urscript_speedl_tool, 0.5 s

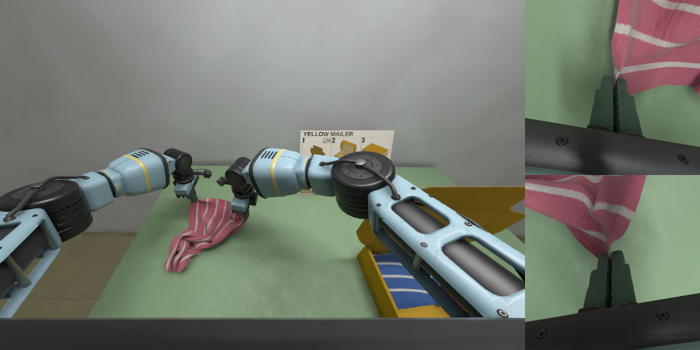R -62 543 390, 0 100 4, 23 -4 97, 2. L -287 566 478, 0 100 3, -6 3 -100, 2. Base. Head 0 42. Camera 1440, 0 67 74, 100 0 0

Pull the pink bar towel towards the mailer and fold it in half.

speedl(in_tool([-0.081, 0.071, -0.199, -0.20, 0.02, -0.05]), a=5) # right
rq_move(255) # right
speedl(in_tool([0.056, 0.014, -0.232, 0.19, 0.01, 0.21]), a=5) # left
rq_move(255) # left
set_base([0.000, 0.000, 0.000])
set_head([0.00, 0.00])
